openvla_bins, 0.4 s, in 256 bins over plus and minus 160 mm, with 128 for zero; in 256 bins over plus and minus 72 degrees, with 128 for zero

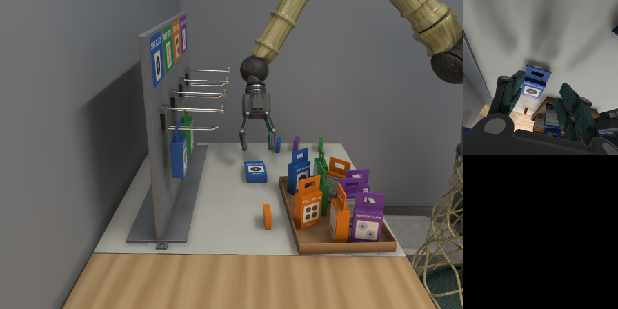R 77 -30 1248, 3 98 -19, 100 -3 4, 66. Camera 522, -1 -92 -38

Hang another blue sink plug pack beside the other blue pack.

120 122 148 86 129 126 150
